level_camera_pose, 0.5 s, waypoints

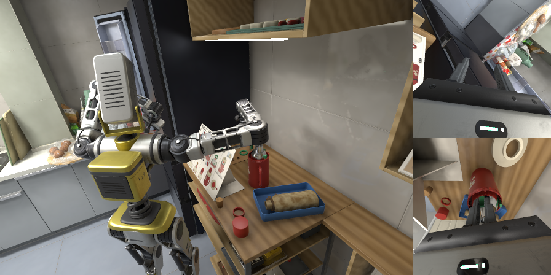R 171 569 992, 13 98 -16, 77 0 64, 12. L -368 461 1084, -39 70 59, -75 -62 23, 58. Base. Camera 1630, -5 46 89, 99 12 0
R543642498513598484577500564012 L408615521461570559425438523058 B500500500

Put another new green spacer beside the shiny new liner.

R543649498513598484578500563000
